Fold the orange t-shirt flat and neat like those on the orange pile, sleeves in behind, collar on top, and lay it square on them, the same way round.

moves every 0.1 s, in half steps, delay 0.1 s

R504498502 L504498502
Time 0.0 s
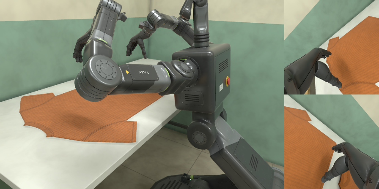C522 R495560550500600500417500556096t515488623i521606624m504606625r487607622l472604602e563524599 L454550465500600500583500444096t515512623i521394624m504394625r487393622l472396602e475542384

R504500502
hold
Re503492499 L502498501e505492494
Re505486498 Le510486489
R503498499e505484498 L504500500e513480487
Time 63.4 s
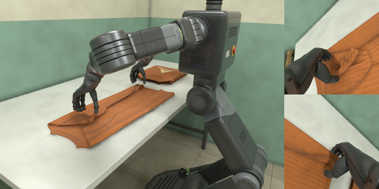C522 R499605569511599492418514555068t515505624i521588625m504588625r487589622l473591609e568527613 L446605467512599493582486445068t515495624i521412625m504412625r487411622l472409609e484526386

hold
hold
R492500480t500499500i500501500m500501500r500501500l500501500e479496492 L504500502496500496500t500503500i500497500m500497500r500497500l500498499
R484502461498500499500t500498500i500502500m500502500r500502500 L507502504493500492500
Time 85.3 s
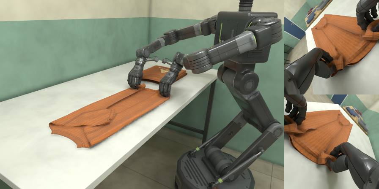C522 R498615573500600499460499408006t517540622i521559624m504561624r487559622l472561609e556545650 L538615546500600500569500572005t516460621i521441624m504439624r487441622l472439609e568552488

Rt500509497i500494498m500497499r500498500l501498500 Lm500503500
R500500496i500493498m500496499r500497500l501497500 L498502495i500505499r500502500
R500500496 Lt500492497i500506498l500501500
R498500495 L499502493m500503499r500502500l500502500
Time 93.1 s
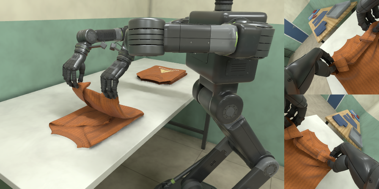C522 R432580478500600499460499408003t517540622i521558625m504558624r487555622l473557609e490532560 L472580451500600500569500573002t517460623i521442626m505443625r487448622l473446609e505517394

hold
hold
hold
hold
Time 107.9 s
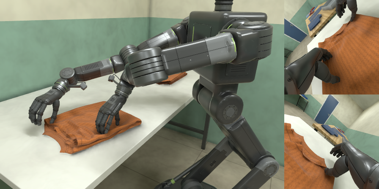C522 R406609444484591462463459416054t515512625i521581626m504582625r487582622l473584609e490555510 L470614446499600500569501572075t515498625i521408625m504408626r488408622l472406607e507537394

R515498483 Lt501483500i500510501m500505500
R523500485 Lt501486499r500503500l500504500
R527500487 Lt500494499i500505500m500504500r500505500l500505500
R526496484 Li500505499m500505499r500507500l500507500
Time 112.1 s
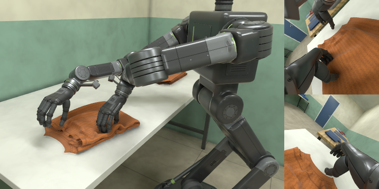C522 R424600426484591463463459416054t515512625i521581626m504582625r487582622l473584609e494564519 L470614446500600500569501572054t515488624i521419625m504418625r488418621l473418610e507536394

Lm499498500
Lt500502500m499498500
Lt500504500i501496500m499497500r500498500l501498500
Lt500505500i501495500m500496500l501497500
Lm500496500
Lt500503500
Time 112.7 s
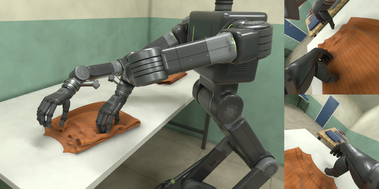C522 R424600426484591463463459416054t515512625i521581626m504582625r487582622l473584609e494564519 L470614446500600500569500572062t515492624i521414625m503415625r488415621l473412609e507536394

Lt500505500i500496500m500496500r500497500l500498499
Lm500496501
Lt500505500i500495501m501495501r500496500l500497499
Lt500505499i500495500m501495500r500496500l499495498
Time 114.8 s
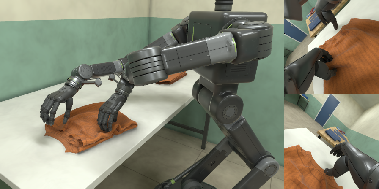C522 R426600433484592465461461416057t515511624i521583626m504583625r487584622l472586609e495565527 L471611446499600499569502573027t516470623i521429624m504427625r488428621l473427610e507535394

R538488595506508496500t500495500i500505500m500504500r500504500l500504500 L517466506496504504500t500503501
R538490590506506496500t500498500i500502500m500502500r500502500l500501500 L525474508496510504500t500510501i500495501m499496501r500492500l500492500
R536490589506506496500t500495500i500505500m500505500r500505500l501502500e528490588 L530480511495512506500t500515501i500490500m499490501r500488500l501489500
R535488591506508496500t500498500i500502500m500502500r500502500l500501500e529484586 L532478512495512506500t500519500i500485500m500485500r500481500l500482499
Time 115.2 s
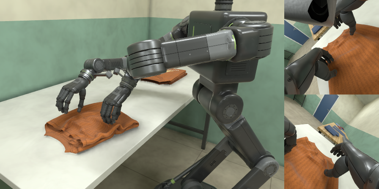C522 R434598453484594470456466417065t515507625i521587626m504587625r487587622l472590609e501566548 L474605448495600495571507570033t515475624i521427625m504427625r488431621l472428610e506531395

R538490590507508495500t500495500i500505500m500505500r500505500l500505498 L532478512495512506500t500519500i500483500m500483500r500481500l500485499
R537490592507508495500t500498500i500502500m500502500r500502499l500503499 L534478512495512506500t500515500i500486500m500486500r500484500l500488498
R535490591506508496500t500494500i500505500m500506500r500506499l500505498 L532478512495512506500i500492500r500491500
R535490587506506496500 L531478509495510506500l500495498
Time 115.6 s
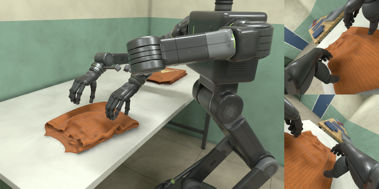C522 R441596473485596475450471419073t515503625i521591626m504591625r487592622l473592608e508563566 L480600450489599492577513563074t515497624i521408626m504409625r488408622l472408608e505529397

R524492559504504496500 L521484506496506504500l500497499
R512496521
hold
hold
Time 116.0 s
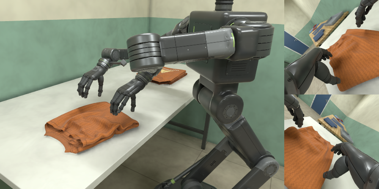C522 R446595486486597479446474420081t514498625i521595626m504595625r487596621l472596607e514559576 L485597452486598490579518559081t515502624i521405626m504405625r488405622l472404607e505528399

hold
hold
R512502508502502501500t501504500i500497500m500497500r501497500l500498501 L510500507500502500500t500497500i500503500m500503500r500503500l500503501e497496510
R521506517503502499500t501503500i500499500m500499500r501495500l500496502 L513504513500504500500t500492501m500502500r500506500l500505502
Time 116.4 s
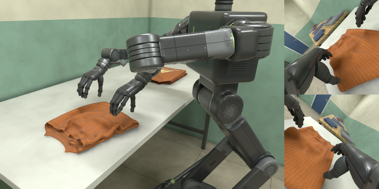C522 R446595486486597479446475420082t514498625i521595626m504595625r487596621l472596607e514559576 L484597452486598490579518559081t515502624i521405626m504405625r488405622l472404606e505528399

R528508520504502497500t500501500m500498500r500497500l500498501 L514506516500506500500t500498500i500501500r500501500l500501500
R526508520504504497500t500504500i500497500m500495500r500494500l500496502 L514508516500506500500t500496500i500504500m500505500r500505500l500503501
R526510520504504497500r500494500 L514506516i500504500r500505500l500504501
R526510520504504497500t500507500i500494500m500493500l500496501 L513506515503504499500t500495500i500507500m500505500r500504500l500508502
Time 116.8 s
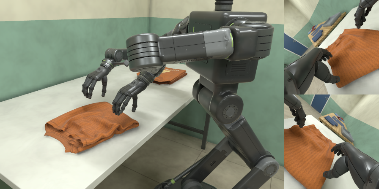C522 R451597490487597481444477420077t515501625i521593626m504592625r487591621l472593608e517558580 L487599456486598490581518556074t515497625i521408626m504408625r488408622l472407608e504529402

R526510520504502497500t500504500i500492500m500495500r500495500l500494501 L512506517503506499500m500505500r500505500l500506501
R526510520504502497500t500506500i500494500m500495500r500495500l500494500 L514506516500506500500t500495500i500504500m500505500r500505500l500506500
R526510520504502497500t500503500m500495500r500495500l500495500 L514506516500504500500t500497500i500505500m500505500l500504500
R526510520504504497500t500506500i500496500m500495500r500495500l500496500 L513506515500504500500t500495500m500505500r500505500l500505500e503520513
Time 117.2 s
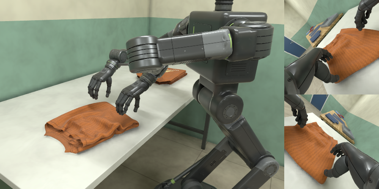C522 R456600496489598484442480421061t515509625i521584626m504585625r488583621l472584609e523556585 L489601460486599491583517552061t515492625i521415626m504415625r488416622l472416609e504531406

R526510520504504497500t500504500i500496500m500495500r500495500l500495500 L512506517500504500500t500492500i500505500m500505500r500505500l500504500e504526511
R524510519504502497500t500504500i500496500m500495500 L513508515500504500500t500497500i500505500m500505500r500505500e504526511
R516514512t500504500i500495500m500496500r500497500 L509514509t500497500i500505500m500505500r500504500e504528504
R505518503t500504500m500497500 L504518502t500497500i500502500m500501500e505528498
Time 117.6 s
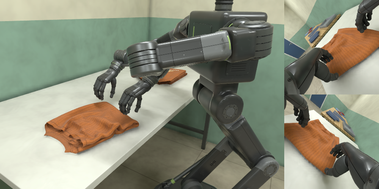C522 R461602500490599486440483422052t515513625i521580626m504579625r488578621l472579609e526554588 L491602463486599491585517550050t515486625i521420626m504421626r488421622l472421609e504535407

R501522498t500501500i500499500m500499500 L501520498t500486498i500506499m500503499e507530495
R502524496t500507499i500496499m500497499 L502522496t500499500i500501500m500501500e507530495
R502522496t500502500i500498500m500499500 L501522498t500495499i500504500m500503500e509528496
R503520499t500501500i500499500 L501522498t500505500i500498500m500500501e508526497
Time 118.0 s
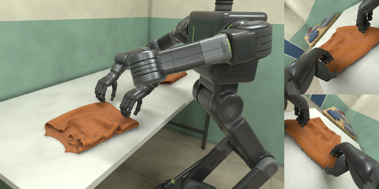C522 R461607500490599487440483422045t515516625i521577626m504576625r488577621l472579609e526555588 L492607463486599491585517550038t515478624i521426625m504424625r488423622l472421609e506542406

R500516500m500501500 L503518499i500499500m500499500e505518498
R501516498m500501500 L503516499m500499500
R501512498 L501512498
R503512499502500501500 L501512498
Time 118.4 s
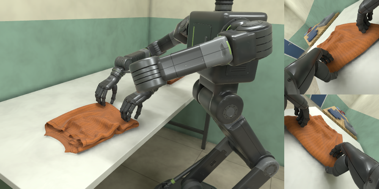C522 R461611500490599486440483422043t515518624i521576626m504576625r488577621l472579609e527557587 L492611463486599491585517550043t515482624i521424625m504424625r488423622l472421609e507546406

R501512498 L501512498
R501512498 L503512499e507518499
R501508498 L501508498e506516496
L501502498
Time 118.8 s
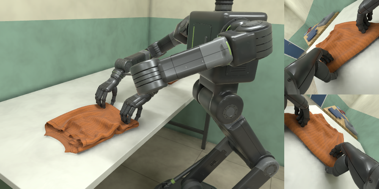C522 R461614500490599487440484422043t515518624i521576626m504576625r488577621l472579609e527558586 L492615463486599491585517550043t515482624i521424625m504424625r488423622l472421609e509549406

hold
hold
R502500496497500501500t500504500i500498500m500499500r500495500l500495500 L501500498499502502500t500498500i500501500m500501500r500504500l500505500e503508499
R502500496494500504500t501512498i500493499m500497499r500494500l500493500 L499500497498502504500t500492500i500504500m500502500r500506500l500506500e506514501
R501500498493500505500t502520496i500489498m500495499 L499500497497500505500t501486498i500507499m500504499l500506500e508518502
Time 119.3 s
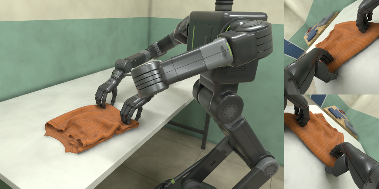C522 R461614500490599487440483422043t515518624i521575626m504576625r488576621l472578609e527558586 L492615463485598491585517550043t515482624i521424625m504424625r488424622l472422609e509550406

R499500497493502505500t502521495i500488498m500494499r500496500l500496500 L499500497496500507500t501486498i500508499m500504499r500504500e507518504
R501500498493502505500t501516496i500491498m500494499r500496500l500497500 L499500497496500507500t501483496i500510498m500507499r500504500l500504500e507516504
R501498498496500504500t500510497i500492498m500494499r500495500l500496500 L501500498497500505500t501486496i500510498m500507499r500505500l500504500e507516504
R501498498496500504500t500507498i500493498m500494499r500494500l500495500 L501498498497500505500t501488497i499508498m500506499r500505500l500505500e507516504
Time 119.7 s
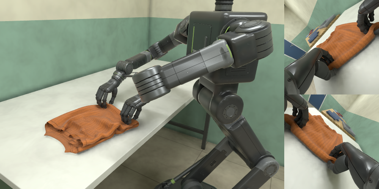C522 R461615500486597481440477423014t517538620i521565624m504570624r488570621l472571609e529559587 L491615463481597489584522549022t516468622i521432624m504429624r488430622l472428609e510553406

R499500497493500505500i499493499m500495500l500495500 L499500497496500507500t500492498i499507499m500505499r500505500l500505500e507516504
R499500497493500505500t500507498i499493499m500496500r500496500 L499500497496500507500i500506499m500505500r500504500l500504500
R501500498495500506500m500497500r500497500l500497500 L499500497497500505500t500494498i500507499r500504500l500503500
R501500498495500506500t500508497i500492498m500496499r500496500l500497500 L498498499497500505500t500493498i500508499m500504500r500504500l500503500e494490513
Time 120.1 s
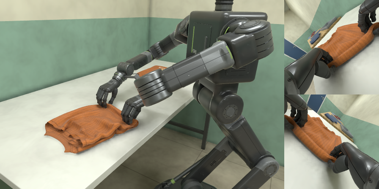C522 R461615499482595476441470425008t517540621i520562624m504564624r488564622l472565609e531559588 L491615463476596486583528548008t517459620i521438624m504436624r488436622l472435609e512556407

R499498497494500504500t500509497r500496500 L499498497497500505500t500492497i500508498m500504499r500504500l500503500e489480517
R499498497494500504500i500492498m500496499l500498500 L499498497496500507500t500491497i500509498m500505499l500503500e488478519
R499498497493500505500t500510497i500492498r500497500 L499500497497500505500r500503499l500503500e491482518
Ri500491498l500498500 L501500498498500504500t500490497e493488514
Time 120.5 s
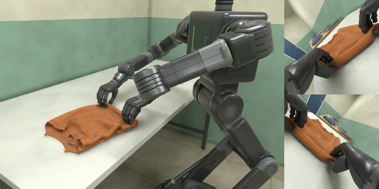C522 R461614499479594473442465426007t517540621i521561624m504563624r488562622l472563609e531558588 L490615463472595484582532548006t517459621i521439625m504438624r488439622l472438609e510553410

R501500498m501496499r500497499 Li499510497m500504499r500503499l500502500e496492509
Rt500511496i500490497r500496499l501498500 Lt500489497r500503500
Lt500489496m501505499l500502500
Rt500512496 Lt500488496i500511497
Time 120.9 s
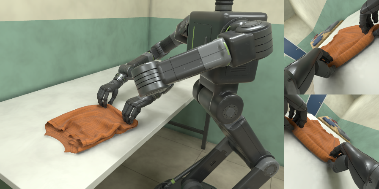C522 R460614499477593471443463427006t517540621i521561625m504562624r487561622l472561609e532558589 L490614463471594483581534547005t517459621i521439625m504439624r488441622l472440609e509551411

Ri499490497l500499500 Li500512496m501505498r500503500l501502500
Rm500496499 Lm500505498
Rt500512495r500497500l500499500 Lt500487495m500506498
Rt500513495i499489496m500495499l500499500 Ll500501500
Rr500496499
Rl500499500 Li499513496r500502499
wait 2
Lm500506498l500501500
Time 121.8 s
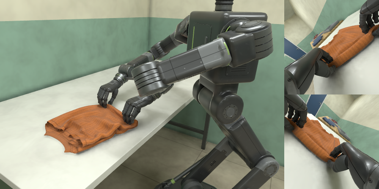C522 R461615499478593471443463426005t517540622i520561625m504560624r487558622l473558609e532558589 L490614463471594483581534547004t517459622i520439626m504441625r487444622l472444609e509551411

hold
Lt500486495r500502500
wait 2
R497490496503500499500 L497490496501500498500i500514495m501506497r500503499
R496480496504500497500 L496482494504500496500t500486494l500501500e499496484
R494474495504500496500i500488497 L495476493504500496500e500498478
R493472492506500496500 L493474492503500495500t500485494e499494479
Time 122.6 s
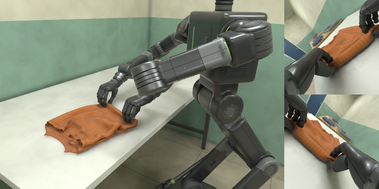C522 R460613499478594472443465426005t517540622i520561625m504560624r487557622l473558609e531558589 L490613462472595484582532547004t517459622i521439626m504441625r487445622l472444609e509550410

R492464489506500496500t500514495m500496499 L491464491503500495500e493474483
R488454488507500495500i500488496m500495499r500498500l500499500 L488454488503500495500e489462481
R487448487507500495500t501515494l500498500 L487448487504500496500e490462479
R487446485507500495500t501516494i500487495m500495498r500497500 L487450485503498495500
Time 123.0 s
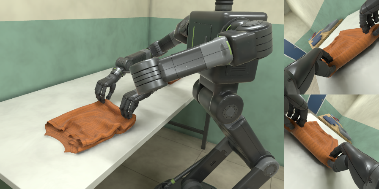C522 R458606497482595476442470424005t517540623i520560626m504559625r487556622l473558609e528557588 L488606461476596486583528548004t517459622i521439626m505441625r487446622l472445609e507546405

R487448485507500495500m500495498 L487448485503498495500
R487446487507500495500l500499500 L487448487503500495500
R489448486506500496500m500495498 L487448487502500496500e491452482
R489448486506500496500t500517493 L488448488503500495500e489434486
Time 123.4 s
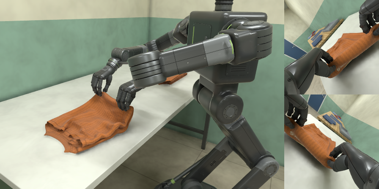C522 R455595495486597481441476423004t517540623i521559626m504559625r487555622l472556609e522555585 L485595458480597488584523549004t517459623i521439626m505441625r487446622l472445609e506539400

R487444487504500496500 L487444487503500495500e491420487
R487442487504500496500 L488444488503500495500m500506498e495414488
R488440488506500496500 L488442488504500496500e499408488
R488440488506500496500 L488440488504500496500e504424484
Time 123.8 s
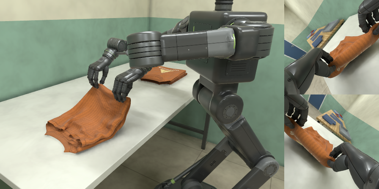C522 R452584492489598485440481422004t517540623i521559626m504558625r487554622l472555609e516553582 L482584456484598490585519550004t517459623i521439626m505441625r487446622l472445609e505523397

R489442486504500496500 L488440488503500495500e507444481
R489440486504500496500 L488440488504500493500m500506497
R488438488506500496500 L487440487504500493500e509456478
R488442488506500496500 L489444486503500495500e514442480
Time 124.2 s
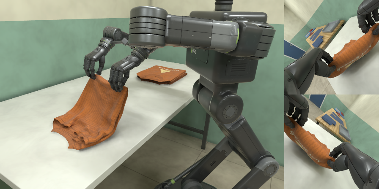C522 R450572490492599489439486422004t517539623i521559625m504558625r487554622l472555609e508549577 L479572453488599493585514550004t517459623i521439626m504441625r487446622l472445609e506510393

R487440485506500496500 L488440488503500495500e515446483
R488440488506500496500 L488442488503500495500e515458483
R490442488 L491442487503500495500e514470480
R493444487503500499500 L493444487504500497500e518458487
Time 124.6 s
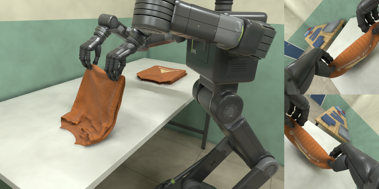C522 R446558487495600494439492421004t517539623i521559625m504558625r487554622l472555609e499543570 L476559451493600495586509550004t517460623i521439626m504442625r487446622l472445609e510498387

R496446489504500497500 L495446488e521448490
R496444489 L494444490501500498500e520454492
R495444488503500499500 L496444491502500496500e516470490
R495446488504500497500 L495446488502500496500
